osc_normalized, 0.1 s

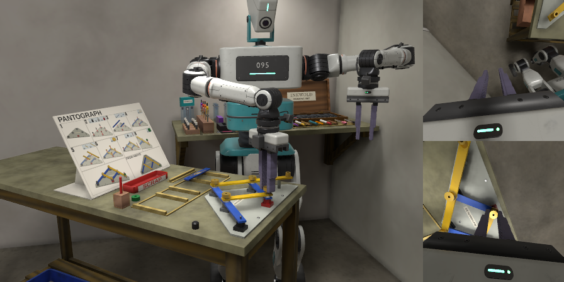R 566 -33 66, 1 0 -100, 87 50 1, 23. L 351 328 168, 0 0 -100, -32 -95 0, 31. Base. Camera 1601 -176 435, -98 -2 -22, -1 100 -2

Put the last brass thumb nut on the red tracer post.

[0.000, -0.001, -0.011, 0.000, 0.000, 0.000, 1.00, 0.000, 0.000, 0.000, 0.000, 0.000, 0.000, 0.51, 0.000, 0.000, 0.000]
